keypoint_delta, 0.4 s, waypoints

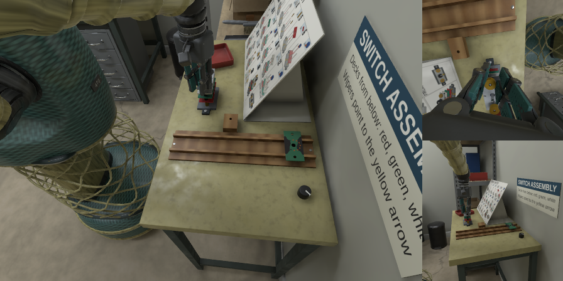R -65 415 510, 0 100 0, -86 0 51, 22. Camera 521, -7 80 60, 100 8 0

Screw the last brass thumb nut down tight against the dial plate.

R496500505483500494514500506
